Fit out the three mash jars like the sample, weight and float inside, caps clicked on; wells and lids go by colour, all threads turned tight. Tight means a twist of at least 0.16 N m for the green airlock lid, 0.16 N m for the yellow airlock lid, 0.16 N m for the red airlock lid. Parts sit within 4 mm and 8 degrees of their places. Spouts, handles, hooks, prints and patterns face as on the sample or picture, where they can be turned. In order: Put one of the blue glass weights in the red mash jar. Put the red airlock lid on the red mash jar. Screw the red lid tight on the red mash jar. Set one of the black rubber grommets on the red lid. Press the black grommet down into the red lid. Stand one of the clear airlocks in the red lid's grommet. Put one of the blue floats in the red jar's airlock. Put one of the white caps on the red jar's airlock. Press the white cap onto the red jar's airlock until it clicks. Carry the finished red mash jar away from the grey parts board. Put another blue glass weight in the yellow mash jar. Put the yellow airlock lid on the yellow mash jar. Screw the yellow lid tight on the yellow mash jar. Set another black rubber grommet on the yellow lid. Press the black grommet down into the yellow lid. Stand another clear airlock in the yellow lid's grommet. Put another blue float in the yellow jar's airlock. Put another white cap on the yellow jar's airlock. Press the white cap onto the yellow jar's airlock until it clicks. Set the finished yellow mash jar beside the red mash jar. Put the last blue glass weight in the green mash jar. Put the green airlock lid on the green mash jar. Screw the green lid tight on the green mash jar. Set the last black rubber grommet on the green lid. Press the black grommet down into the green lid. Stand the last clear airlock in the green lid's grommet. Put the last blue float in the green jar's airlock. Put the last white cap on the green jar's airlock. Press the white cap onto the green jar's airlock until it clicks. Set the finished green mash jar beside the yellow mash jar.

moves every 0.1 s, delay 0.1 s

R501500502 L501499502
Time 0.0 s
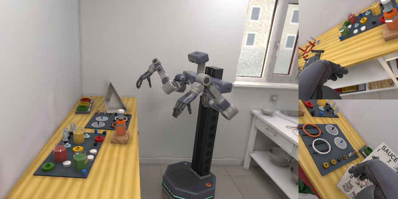C518 R499630737500600500411500454096t515488623i521606624m504606625r487607622l472604602e550617695 L561625570500600500589500545096t515512623i521394624m504394625r487393622l472396602e640626595

hold
Li501500500r500511501l500502501
L500499501i502500500m501500500r500542494l502524507
Lm502500500r502563467l506554496
Lr503549448l507560467
Li501500500l505536455
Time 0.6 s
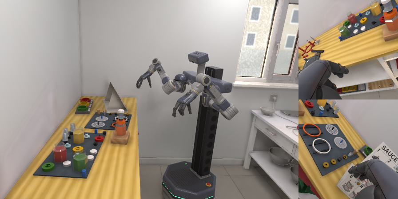C518 R500630737500600500411500455096t515488623i521606624m504606625r487607622l472604602e550617695 L561625570500600501589500545096t515512623i523395624m505394625r489452600l476440604e640626595

Ll501509466
Ll500499485
Lr500500498l500499496
R500498501 L501497502r500499496l500499498
R500493501e500494500 L501492502e499494500
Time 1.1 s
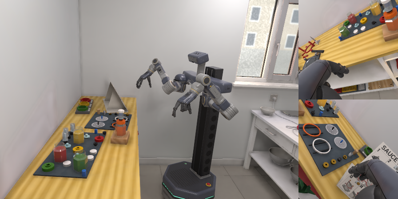C518 R500630737500600500411500455096t515488623i521606624m504606625r487607622l472604602e550617695 L561625570500600501589500545096t515512623i524395624m506394625r490461569l479461561e640626595

R501487502e500487500 L501486502e499487500
R501481502e500482500 L500481502e499481500
R501476502e500479500 L501476502e498478500
R500474501e500477501 L501474501e497477500
R500479501e500481500 L500478501e498480500
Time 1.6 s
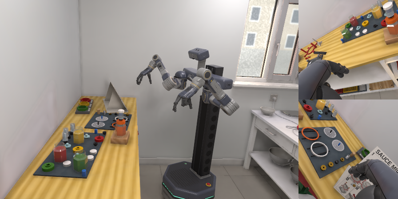C518 R500620737500600500411500455096t515488623i521606624m504606625r487607622l472604602e550609696 L561616570500600501589500545096t515512623i524395624m506394625r490460567l478461560e640618595

R501482501e500483500 L500481501e499481500
R501483502e500483500 L500481502e499482500
R501482502e500483500 L501481502e499483500
R500482502e500483500 L501482502e499483500
R500484502e500484499 L501484501e500484500
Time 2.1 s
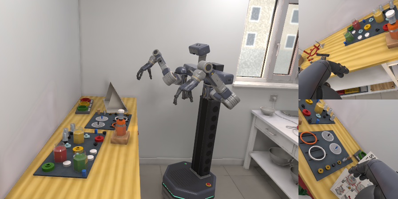C518 R500610737500600500411500455096t515488623i521606624m504606625r487607622l472604602e550599696 L561605570500600501589500545096t515512623i524395624m506394625r490460567l478461560e639607595

R501482501e500482499 L501480501e499481500
R501478501e500479499 L501477502e499479500
R501477502e500478500 L500477502e499478500
R501479502e500480500 L500479502e499479500
R500480502e500481500 L501479502e499480500
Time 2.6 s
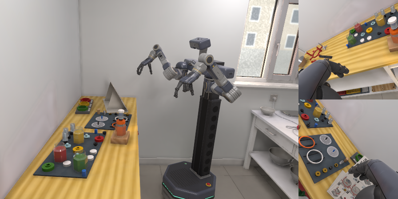C518 R500599737500600500411500455096t515488623i521606624m504606625r487607622l472604602e550588696 L561595570500600501589500545096t515512623i524395624m506394625r490460567l478461560e639597595

R500481501e500482500 L501480502e499481500
R501483502e501483499 L501482501e499483500
R501488502e501486498 L500486501e500486500
R501494502e501492498 Le501492500
L501498502
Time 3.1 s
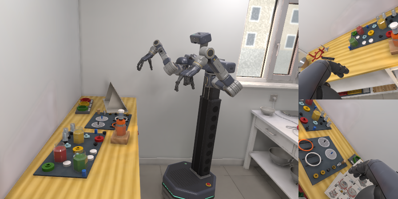C518 R499591737500600500411500455096t515488623i521606624m504606625r487607622l472604602e550578695 L561586570500600501589500545096t515512623i524395624m506394625r490460567l478461560e640587595

R500499501 L501499502
hold
hold
hold
B502503496
B507511488
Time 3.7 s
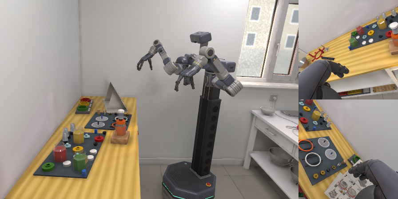C518 R499590737500600500411500455096t515488623i521606624m504606625r487607622l472604602e550578695 L561586570500600501589500545096t515512623i524395624m506394625r490460567l478461560e640586595

B513521477
B519531466
B525539456
B530546449
B533550443
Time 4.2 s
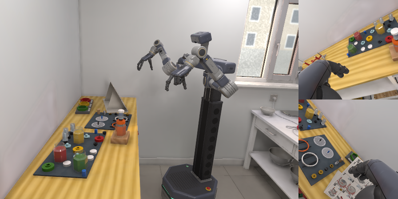C518 R500590735500600500407500464096t515488623i521606624m504606625r487607622l472604602e546578688 L544585563500600500593500536096t515512623i524395624m506394625r490460567l478461560e625586579

R501500501 B535553439
B537554437
B537554438
B535551441
B531547445
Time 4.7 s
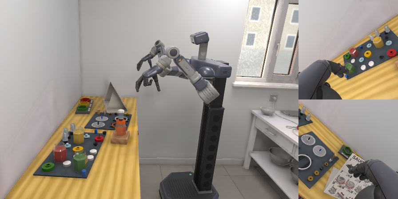C518 R499590727500600500401500486096t515488623i521606624m504606625r487607622l472604602e533578672 L503586550500600501599500514096t515512623i524395624m506394625r490460567l478461560e586586548

B527542452
B522535460
B517527470
B511517481
B505508491
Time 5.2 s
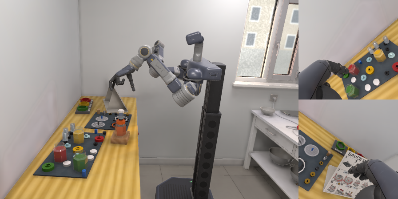C518 R497590723500600500400500503096t515488623i521606624m504606625r487607622l472604602e522577663 L471586547500600501600500497096t515512623i524395624m506394625r490460567l478461560e553586532

B501505494
B499511489
B500521481
B502531472
B503540464
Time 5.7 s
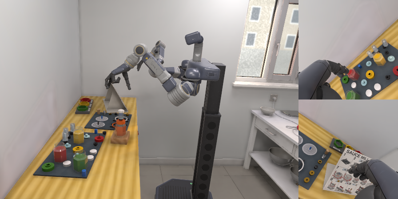C518 R499590724500600500400500507096t515488623i521606624m504606625r487607622l472604602e521578660 L467585549500600500600500493096t515512623i524395624m506394625r490460567l478461560e546586527

B503546458
B504551453
B505555449
B505557446
B505557446
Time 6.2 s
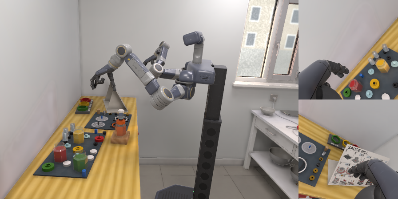C518 R507590711500600500403500523096t515488623i521606624m504606625r487607622l472604602e519578647 L446586545500600501597500476096t515512623i524395624m506394625r490460567l478461560e522586512

B505557447
B504555449
B504552451
B504546456
B503540462
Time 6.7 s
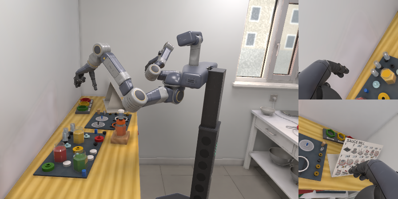C518 R515590698500600500409500542096t515488623i521606624m504606625r487607622l472604602e514578633 L422586547501600501591500458096t515512623i524395624m506394625r490460567l478461560e490586500

B502532470
B501524478
B501515486
hold
hold
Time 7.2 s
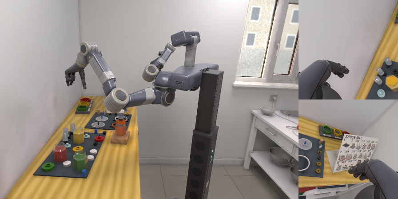C518 R518590690500600500414500551096t515488623i521606624m504606625r487607622l472604602e510577626 L410586550501600500586500448096t515512623i524395624m506394625r490460567l478461560e473586497

hold
hold
hold
hold
L500505500500499500500t500492501i500511501m500508500
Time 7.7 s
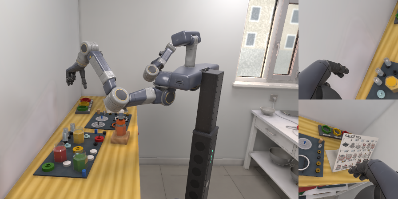C518 R519590691500600500414500552096t515488623i521606624m504606625r487607622l472604602e510578626 L410586551500600500586500448096t515512623i524395624m506394625r490460567l478461560e473586497

L499511503t500488501i500515501m500512500
R503500502 L498518505500498500500t500487501i500513500m500512500
L496525505500496500500t500488500i500511500m500512500
L494531505500495501500t500487500i500512500m500512500
L492535505500495501500t500488500i500512500m500512500e502520499
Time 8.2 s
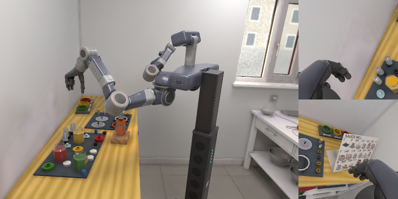C518 R519590691500600500414500552096t515488623i521606624m504606625r487607622l472604602e510578626 L408594552501600500587500451072t515497624i524412625m506409625r490460567l478461560e473591496

L492536505500495500500t500488500i500512500m500512500e502517499
L492536505500495500500t500490500i500512500m500512500e501518501
L493536506500494500500t500491500i500505500m500512500
L493535507500495501500t500491500i500505500m500505500
L492536506500495501500t500497500m501504500
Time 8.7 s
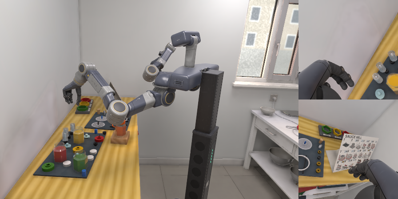C518 R519590691500600500414500552096t515488623i521606624m504606625r487607622l472604602e510578626 L403614554501600501592500460035t515479624i524431626m506429625r490460567l478461560e474602496

L492536505500495500500t500496500
L492536505500495500500t501490497i499506498m500507498r500500498l501500499
L492536506499495501500t500498500i500501500m500501500r500500499l501500500e501516506
L492536506499494501500i500499500e501514506
L493536506500494500500r500500501e501516507
